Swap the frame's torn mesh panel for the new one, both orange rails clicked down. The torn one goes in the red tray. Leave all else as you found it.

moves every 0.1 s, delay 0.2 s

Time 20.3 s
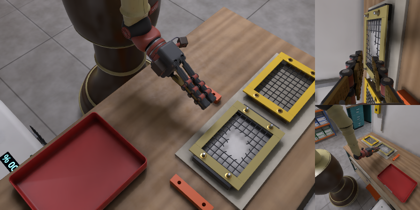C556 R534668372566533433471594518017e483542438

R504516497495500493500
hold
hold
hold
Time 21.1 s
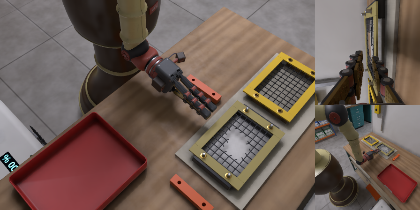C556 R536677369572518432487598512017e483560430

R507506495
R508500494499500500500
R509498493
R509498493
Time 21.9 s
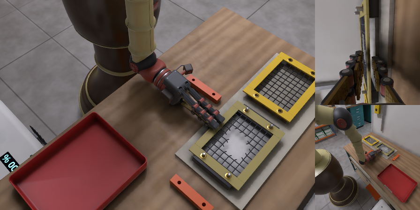C556 R541682363572516432488599510017e487568427

R500498501
hold
hold
hold
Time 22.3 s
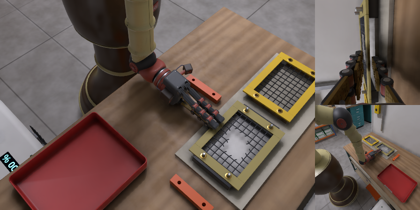C556 R541682363572516432488599511017e487568427

hold
hold
hold
hold
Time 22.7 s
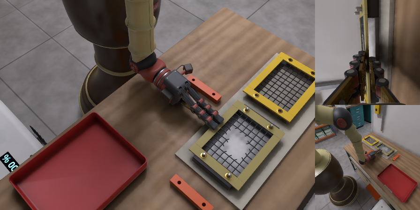C556 R541682363572516432488599511006e487568427

hold
hold
hold
R499495501498500498500
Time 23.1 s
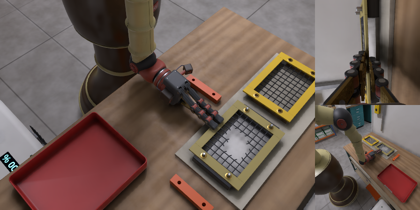C556 R541682363572515432489599510005e487568427

R499491501495500495500
R499489502493500493500
R500487502492500492500
R500484501494500494500
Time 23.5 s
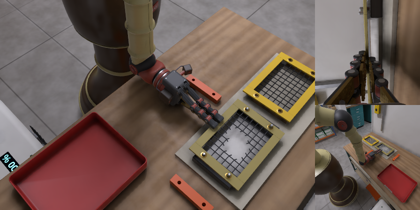C556 R541680363572509432493600506004e487570427

R498482501
R489474499
R478470497500500500500
R465474493501500501500
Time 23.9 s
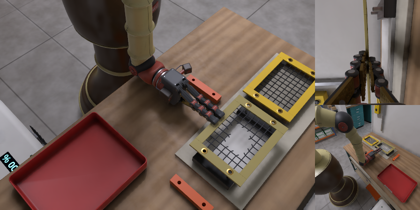C556 R541674363573500431500600500004e487572427

R456484490
R450492489501500502500
R448495488502500502500
R447496489502500502500
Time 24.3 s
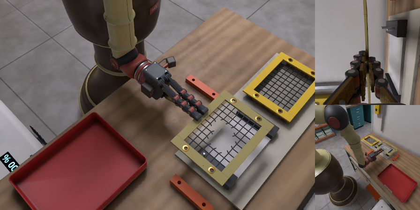C556 R526666360573502431498600501004e476562427

R447497490502500502500
R447497490502501503500
R447496489502501503500
R447496489503501503500
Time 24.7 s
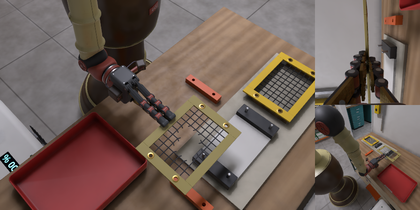C556 R505666355573507432495600505004e459559426

R446496489503500503500
R446497489502500503500
R446497489502501502500
R447497489502501502500
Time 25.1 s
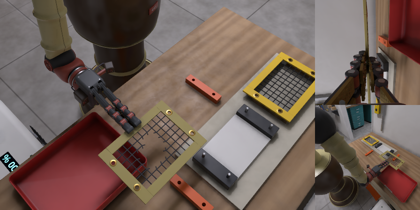C556 R483665350572513432491599509004e443556428

R447496489502501503500
R448497490502500503500
R447496489502501503500
R447496489502501503500
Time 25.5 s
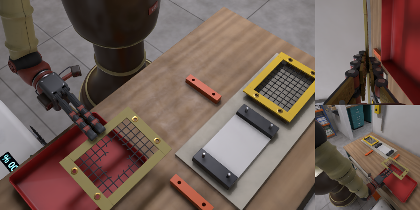C556 R464665346572517432488599512004e430556430

R450496490502501502500
R468497494
hold
R500498501500500501500
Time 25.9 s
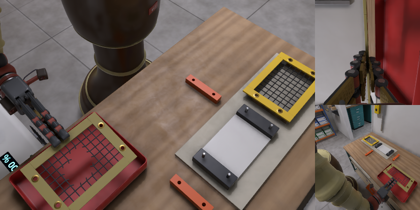C556 R441664341571522433484598515004e418557432

hold
R500497501500500500500
R500499501
R503505500503500503500
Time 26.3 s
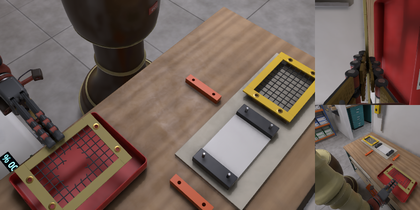C556 R440664341571523433483597516004e417557432

R506512499506500507500
R507513498507500508500
R506513499507500507500
R504512499505500505500
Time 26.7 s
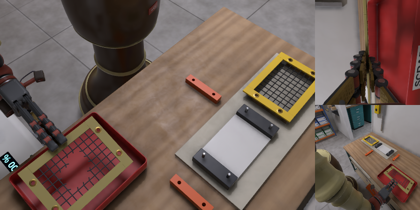C556 R441668340569531435478595521004e418556431

R502510500503501503510
R501506501501500501507
hold
hold
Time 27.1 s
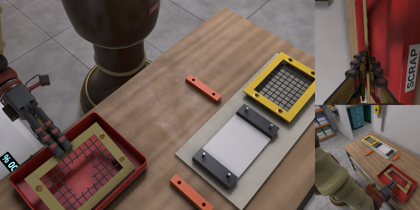C556 R443673339567539437472592527004e421555430

hold
hold
R500499501500500501521
R501501500505500506500
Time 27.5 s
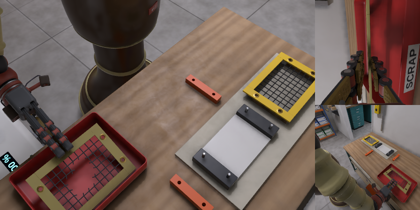C556 R443673339567539437472592527016e421555430

R503502498510501511500
R503502497512501513500
R502506499513500514500
R501507500514500514500
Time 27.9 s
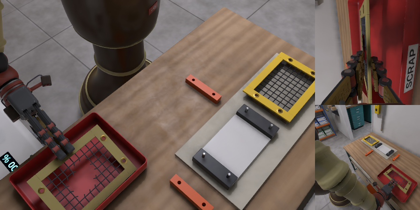C556 R444675338562551440463586535015e424551430

R499506500514500514500
R497504503513500514500
R495502506512500514500
R496499505508500509500
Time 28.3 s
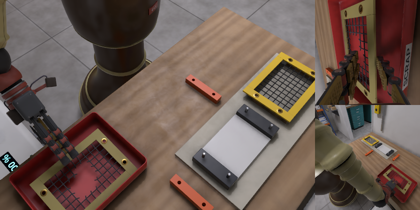C556 R444678338551572453448570550035e430544428

R498498503503500504500
R499499502
hold
hold
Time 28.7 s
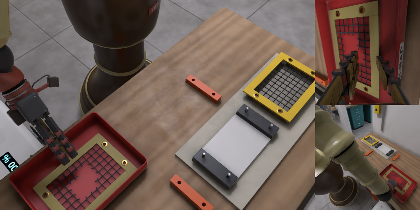C556 R443679339543581460441559555035e434539428

hold
hold
R501498501
hold
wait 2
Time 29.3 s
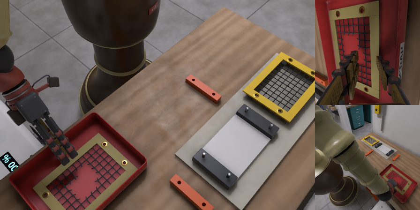C556 R443679339543581459441559555035e434539428

R502512501500500499500
R504522501499500498500
R503516504498500497500
R500497506495500496484
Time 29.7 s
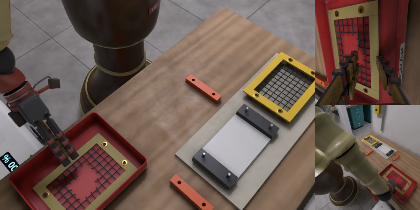C556 R444682339543581460442559556035e434540427

R501482514494500494500
R505469519493500493500
R521470523494500494500
R537483527495500495500
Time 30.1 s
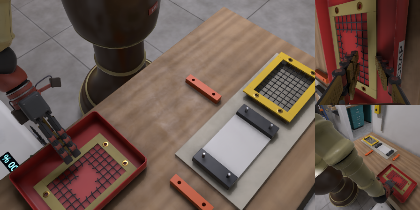C556 R444680342548575454445566552035e433542428

R549493529496499495500
R551495530496499495500
R551495530496499495500
R551495531496499495500
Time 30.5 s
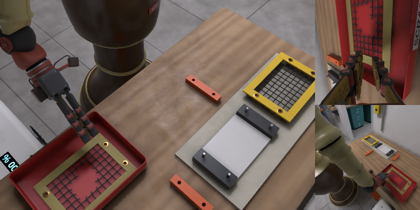C556 R459673352552568449450573547018e438534435

R551495531496499495500
R551495530496499495500
R551495530496500495500
R551495530496500495500
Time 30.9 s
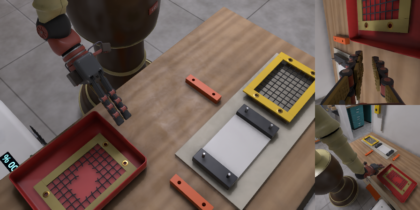C556 R480672364556562446455578542018e447532439

R551495531496499495500
R551495530496499495500
R551495530496499495500
R551495530496499495500
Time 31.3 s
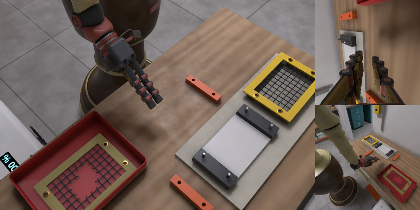C556 R501671376560556442459583538018e459531443

R551495531496499495500
R551495531496499495500
R551495531496499495500
R551494530496500495500
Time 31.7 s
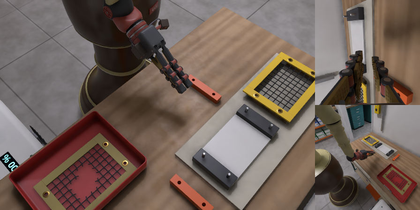C556 R521669388563549440464587533018e473532447

R550495531496500495500
R550495531496499495500
R551495531495499495500
R551495531496499495500
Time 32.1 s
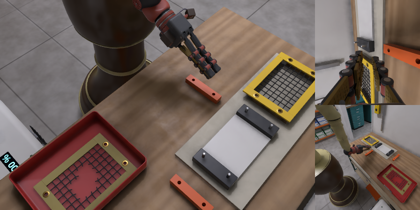C556 R542668400565542437470591529018e490535453

R551495531496499495500
R549496529496499495500
R543502525495500494500
R537509519494500494500
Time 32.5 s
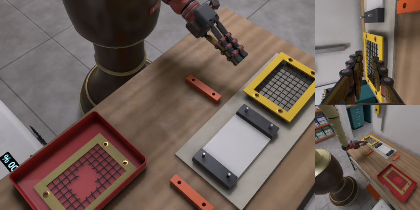C556 R560666410568535435475594524018e507538463

R528518512494499493500
R521522506494499493500
R510516503496499495500
R502506501
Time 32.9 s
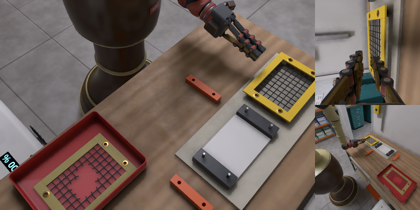C556 R576670418570524433482597516018e521549470

Re485506509
Re486504510
hold
Re495503503
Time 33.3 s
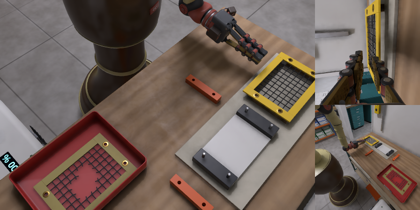C556 R579675419572518432487598512018e524558470

hold
hold
hold
hold
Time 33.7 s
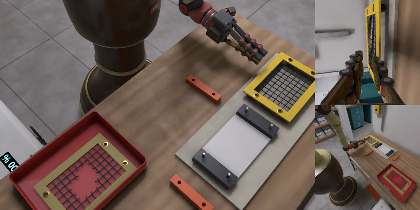C556 R579675419572518433487598512018e521558472

R498498500
R497498499
hold
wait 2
R501507498499500499500
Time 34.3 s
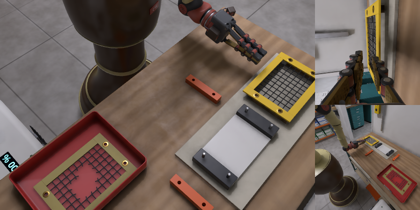C556 R578675418572518433486598512018e521558471

R503515496
R504518495499501499500
R505513494
R506507494
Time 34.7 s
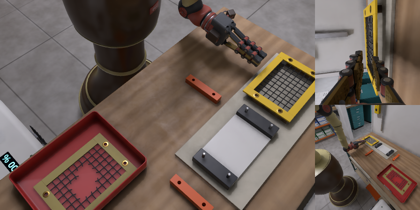C556 R579678418572517432487598512018e522562470

R507502492500500499500
R508499491
R508498491
hold
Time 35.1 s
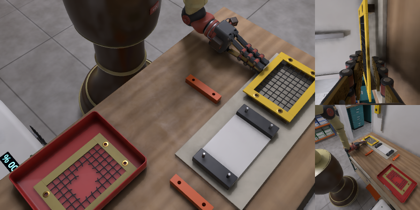C556 R582682415571516432488599511018e524567469

R501498498
hold
R499498500500500500483
hold
